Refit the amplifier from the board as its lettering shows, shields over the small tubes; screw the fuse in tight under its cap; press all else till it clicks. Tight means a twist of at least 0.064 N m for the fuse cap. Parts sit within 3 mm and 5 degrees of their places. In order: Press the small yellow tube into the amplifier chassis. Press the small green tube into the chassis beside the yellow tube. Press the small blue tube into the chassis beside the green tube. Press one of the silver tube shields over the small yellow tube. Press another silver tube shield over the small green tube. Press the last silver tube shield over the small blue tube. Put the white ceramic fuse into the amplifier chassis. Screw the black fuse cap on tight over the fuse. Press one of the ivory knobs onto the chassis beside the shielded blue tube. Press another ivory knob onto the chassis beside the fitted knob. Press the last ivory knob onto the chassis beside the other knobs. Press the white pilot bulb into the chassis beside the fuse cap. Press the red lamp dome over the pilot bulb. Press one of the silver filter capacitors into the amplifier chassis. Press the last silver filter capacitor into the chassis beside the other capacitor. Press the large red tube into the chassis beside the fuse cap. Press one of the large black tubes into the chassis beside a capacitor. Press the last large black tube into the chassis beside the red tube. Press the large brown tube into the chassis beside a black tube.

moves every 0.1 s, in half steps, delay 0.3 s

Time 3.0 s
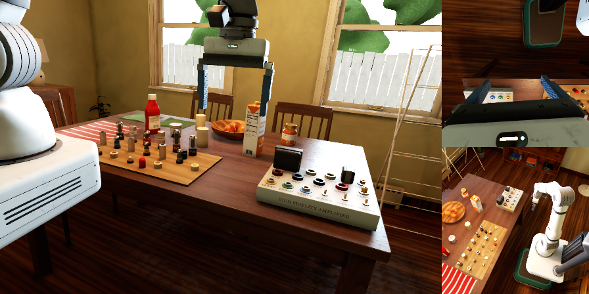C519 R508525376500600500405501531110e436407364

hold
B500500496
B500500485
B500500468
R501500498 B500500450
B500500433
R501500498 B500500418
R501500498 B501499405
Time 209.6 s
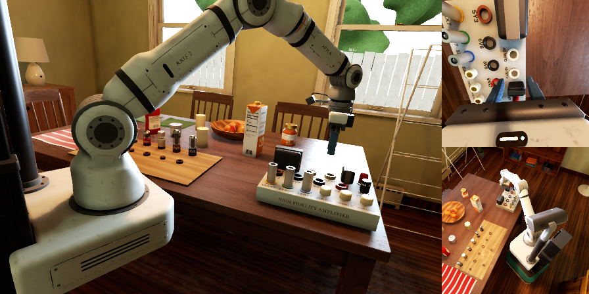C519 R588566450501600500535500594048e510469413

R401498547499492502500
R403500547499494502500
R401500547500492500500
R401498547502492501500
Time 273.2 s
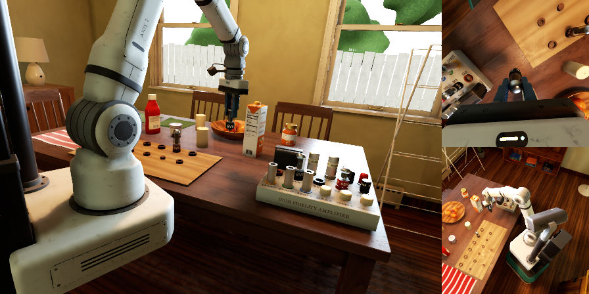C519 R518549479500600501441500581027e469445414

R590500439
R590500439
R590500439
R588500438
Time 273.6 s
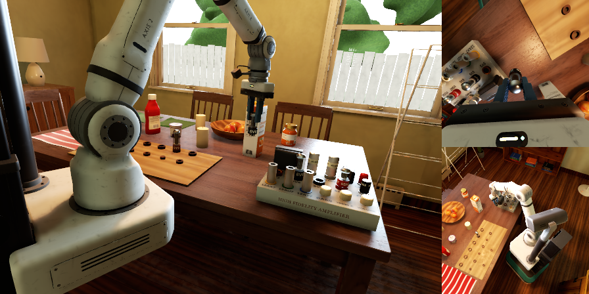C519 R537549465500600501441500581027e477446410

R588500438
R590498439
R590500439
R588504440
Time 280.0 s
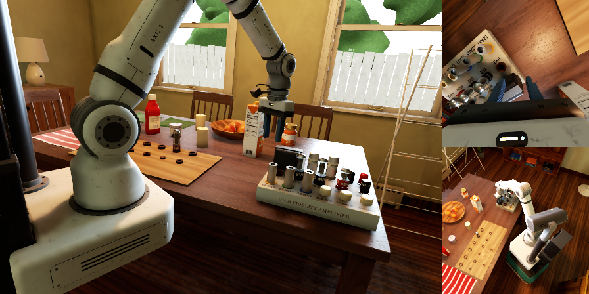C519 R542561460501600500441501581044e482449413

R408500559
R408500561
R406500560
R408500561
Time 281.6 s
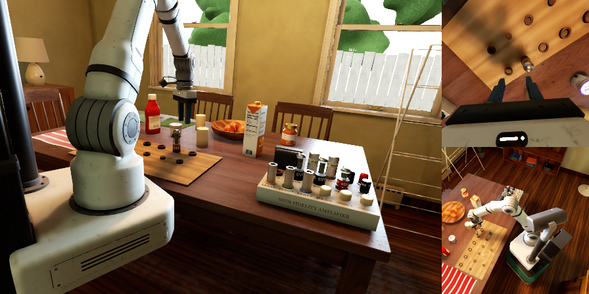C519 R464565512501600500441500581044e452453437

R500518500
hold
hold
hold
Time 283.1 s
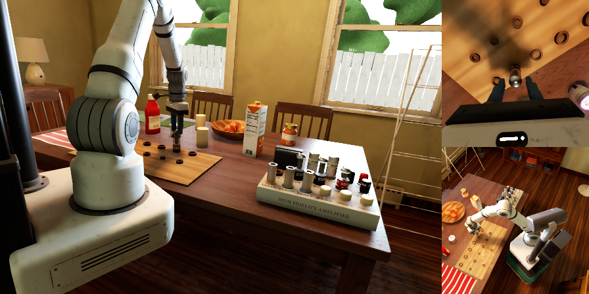C519 R459579515500600501441500581044e451460445

hold
R500498500500500500460
R500498500500500500460
R500498500500500500460
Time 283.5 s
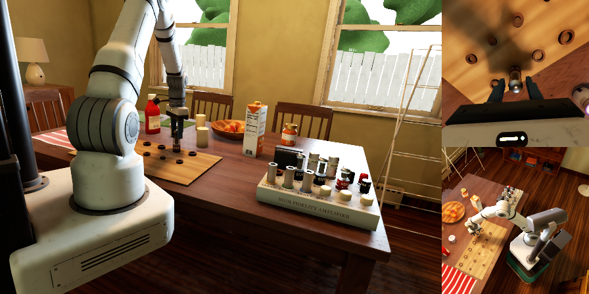C519 R459582515500600501441500581044e451460446

R498500499500500500463
R498500499
hold
hold
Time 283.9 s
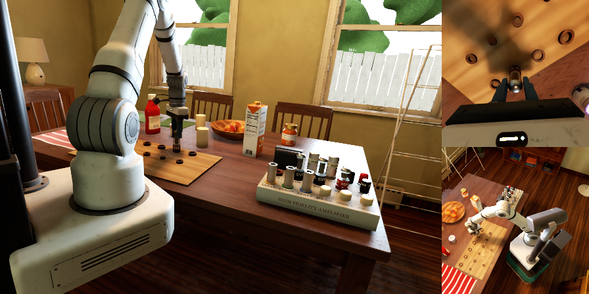C519 R459581515500600501441500581028e451460446

hold
R500482500
R502462499
R513438489
R530424479
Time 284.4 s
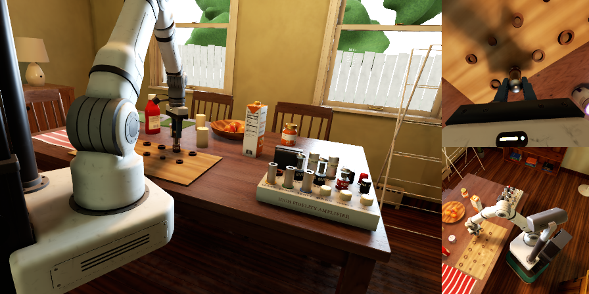C519 R459580515500600501441500581027e451460446

R551428462
R569444448
R582462441
R584472439
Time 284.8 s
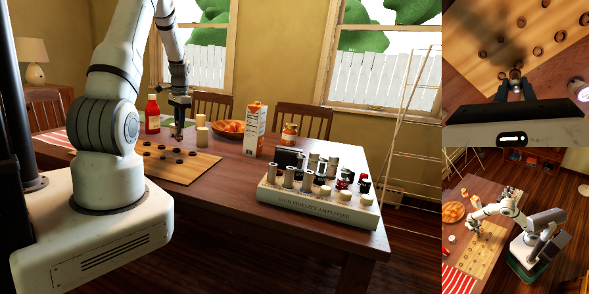C519 R465566511500600501441499581027e452453436

R586480438
R587486436
R589492436
R589494436
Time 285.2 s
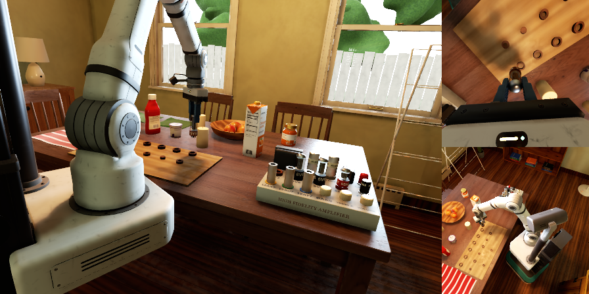C519 R483559498500600501441499581027e458447425

R589498436
R589500436499500498500
R587500436
R587500436
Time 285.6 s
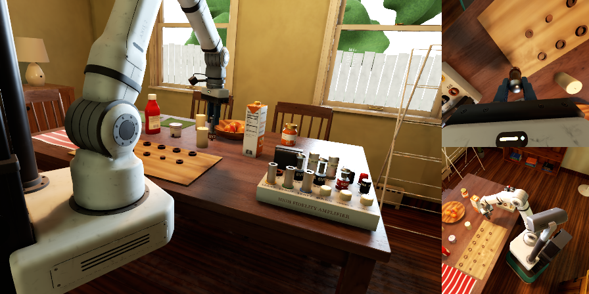C519 R502558484500600501441499581027e464445418

R589500436
R591500437
R589502436
R587502436
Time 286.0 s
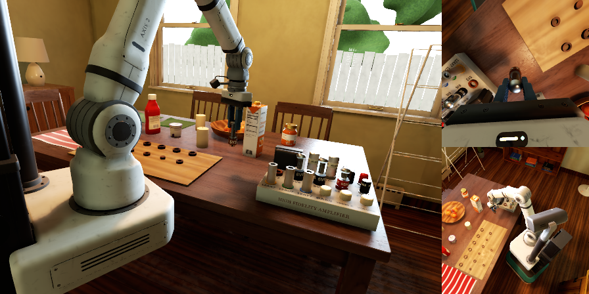C519 R521558470501600501441500581027e471445413

R587504436
R586506438
R576510445
R563514456
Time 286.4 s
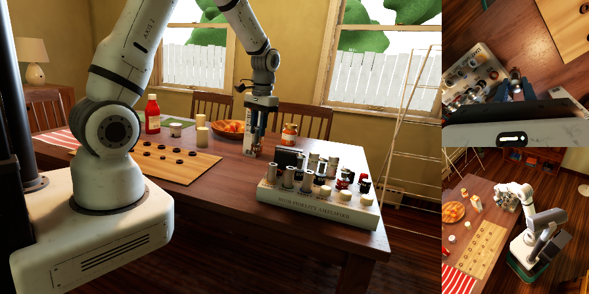C519 R539559456501600500441500581027e479446409

R538522475
R513526491
R500516500
hold
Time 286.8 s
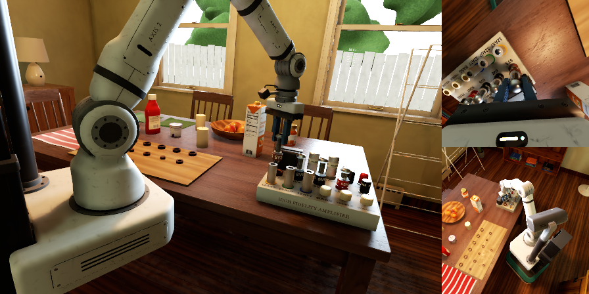C519 R553562446501600500441500581027e487449407

hold
hold
hold
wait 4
R499506502
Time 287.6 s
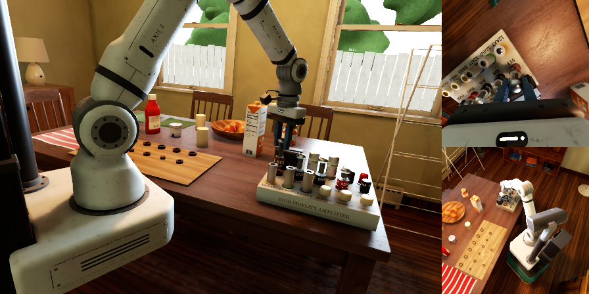C519 R553564446501600500441501581027e488450408

R499514502
R499518502499500502500
R500518500
R500516500
R500514500
R500514500
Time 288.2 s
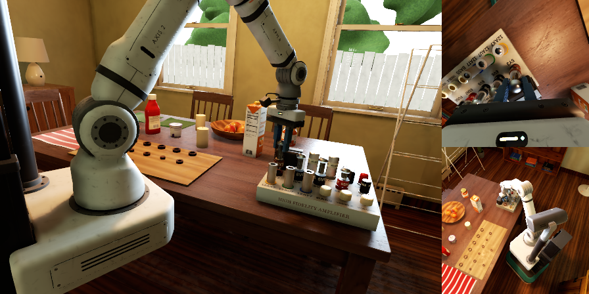C519 R553567447500600500441500581027e490452409

R500516500
R500518500
R500516500
R500520500
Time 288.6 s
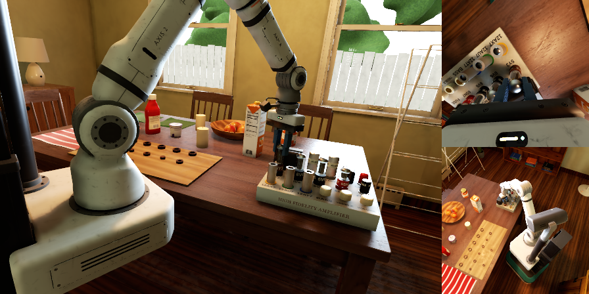C519 R553571447500600500441500581027e491453410

R500522500
R498522499
hold
hold
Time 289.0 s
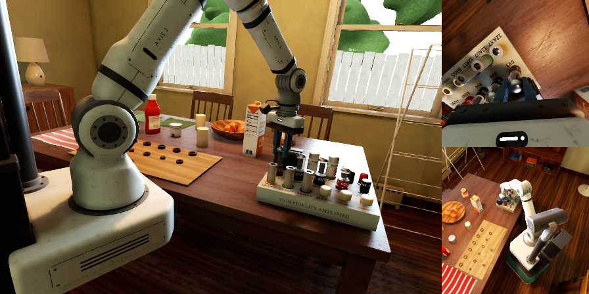C519 R553571447501600500441500581027e492453410

R498510499
R498498499
R498496499
hold
hold
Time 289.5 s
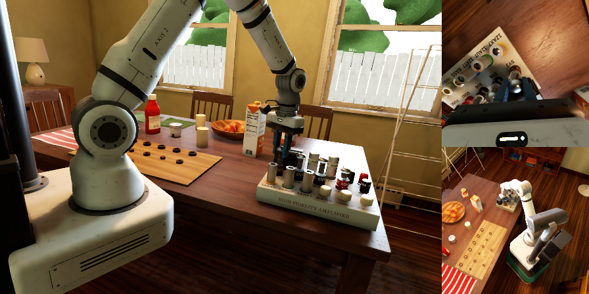C519 R553571447501600500441500581027e491453410

hold
hold
hold
R498498499500500500512
R498500499
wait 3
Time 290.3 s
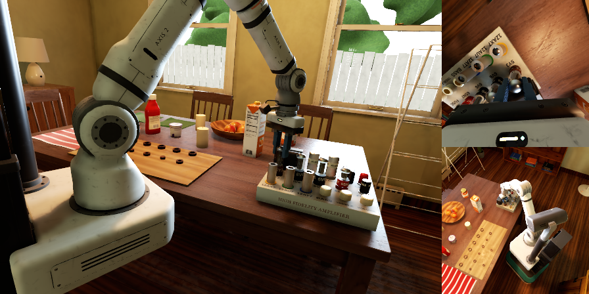C519 R553571447501600500441500581027e491453410

hold
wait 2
R502484501
R500466500
R500452500
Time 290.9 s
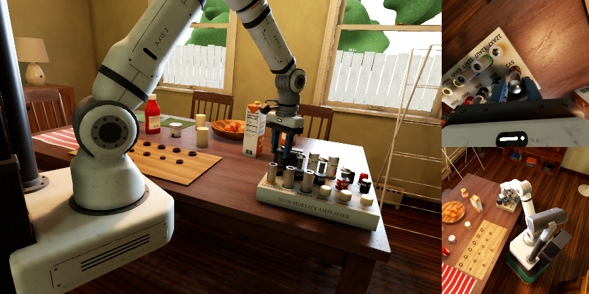C519 R553571447501600500441500581039e491453410

R498446499500500500530
R497438497
R491428494
R477424486
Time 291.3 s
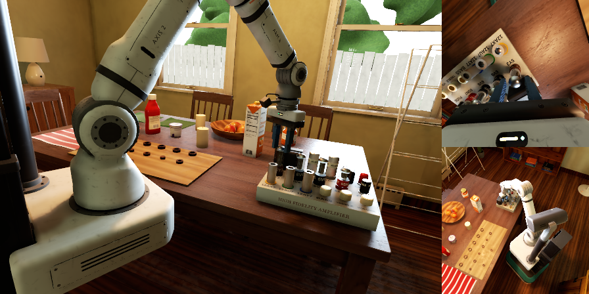C519 R553564447501600500441500581039e487450408

R459428475
R439446464
R427468454
R421488453
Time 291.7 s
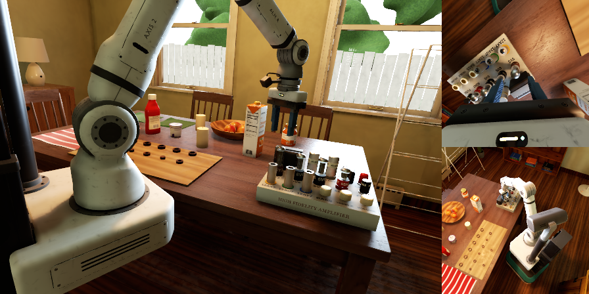C519 R549549445501600500441500581063e477444401

R421498453
R432506458
R445510465
R464512478
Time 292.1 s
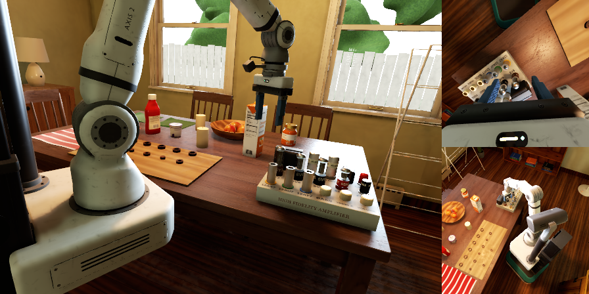C519 R534543435501600500441500581069e462438392

R480512489
R491510496
hold
hold
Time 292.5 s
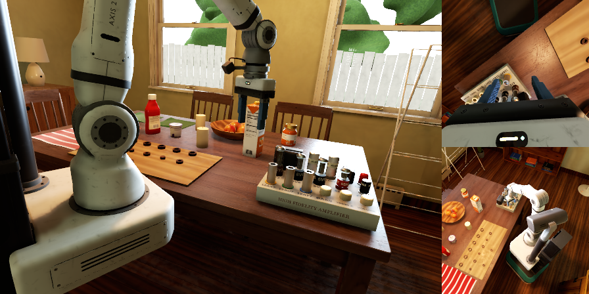C519 R523545429501600500441500581069e455437388

hold
hold
hold
hold
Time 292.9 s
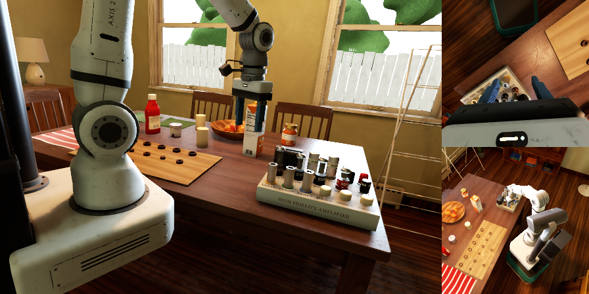C519 R523546429501600500441500581069e455437388

hold
hold
hold
hold
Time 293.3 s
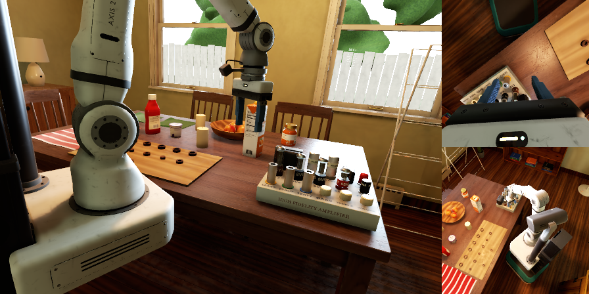C519 R523546429501600500441500581069e455437388

hold
hold
hold
hold
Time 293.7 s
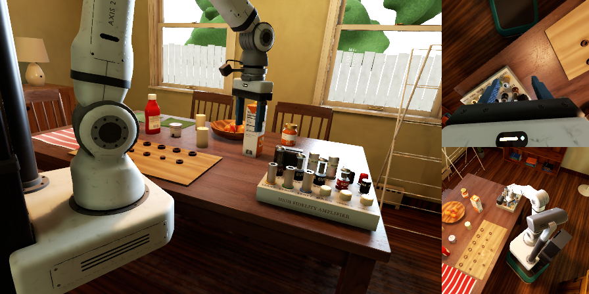C519 R523546429501600500441500581069e455437388

done
